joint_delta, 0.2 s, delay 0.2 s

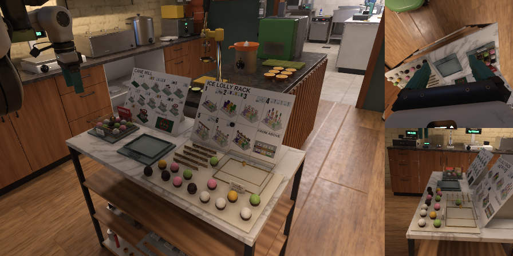R joints -106 90 82 83 -89 -98 22, 577 465 1173, 0 0 -100, 0 100 0, 94. Torso joints 547. Base. Camera 362 -481 1450, 55 69 -47, 77 -64 -4

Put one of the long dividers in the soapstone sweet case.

R501500500499500500501500 B552547500
